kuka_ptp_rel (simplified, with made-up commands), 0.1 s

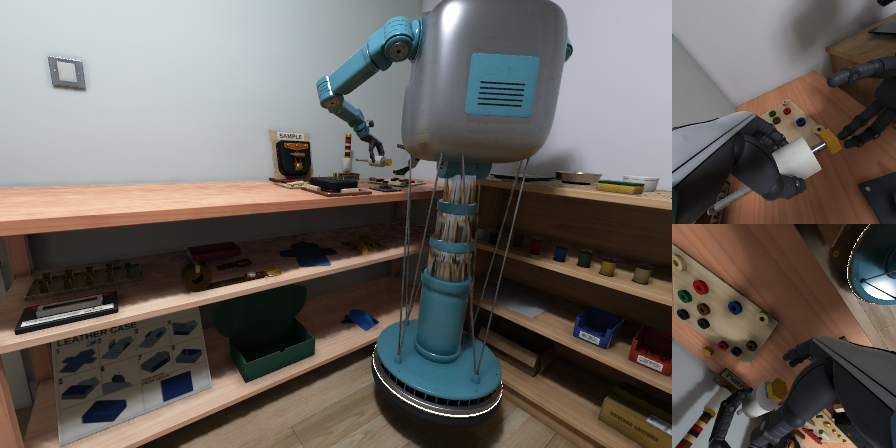R joints 55 12 -100 98 1 -52 -105, 432 116 956, 75 66 -2, -5 2 -100, 96, tips 15 -12 123, 24 106 124, 6 106 125. L joints 56 47 -69 81 94 -47 -20, 498 200 944, -19 -20 -96, -72 70 0, 44, tips 15 -17 124, 21 -75 125, 4 -76 125. Torso joints 422. Base. Camera -1001 443 996, 97 -4 -24, -3 -100 5

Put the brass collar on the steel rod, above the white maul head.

R: PTP_REL {A1 0.07, A2 -0.20, A3 -0.16, A4 -0.01, A5 -0.18, A6 0.07, A7 -0.60}
L: PTP_REL {A1 0.05, A2 0.03, A3 0.01, A4 0.06, A5 -0.01, A6 -0.04, A7 0.07}
L: GRIP(29.2)
